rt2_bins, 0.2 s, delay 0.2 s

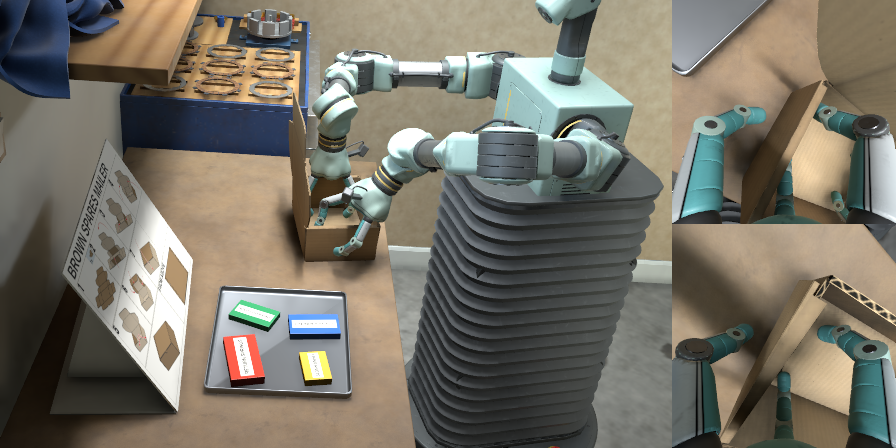R 507 -48 869, -1 -5 -100, 10 99 -5, 78, tips 0 -47 147, 41 27 147, -39 22 146. L 535 146 901, 55 -5 -83, 73 -46 51, 57, tips 0 41 146, 27 -16 144, -33 -17 145. Base. Camera 923 1488 1787, -24 -82 -52, -97 23 8

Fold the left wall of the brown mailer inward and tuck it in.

0 128 128 128 128 128 128 109 128 128 128 128 127 128 127 128 128 127 124 133 102 132 164 113 128 128 128 128 128 128 127 127 128 128 128 128
